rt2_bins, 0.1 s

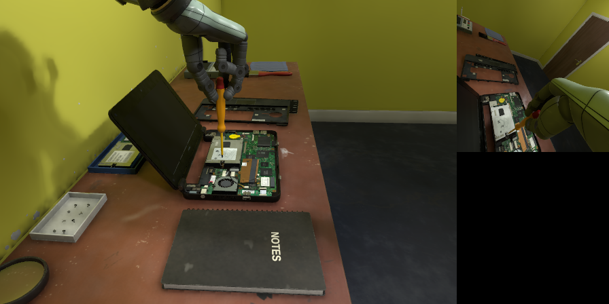R 270 476 170, 3 -6 -100, 67 -74 7, 4, tips 19 44 148, 31 65 150, 8 69 150, -14 52 67. Camera -289 379 359, 86 13 -49, 13 -99 -4

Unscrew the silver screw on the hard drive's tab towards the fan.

0 128 128 128 128 128 149 255 128 128 128 128 128 128 128 128 128 128 128 128
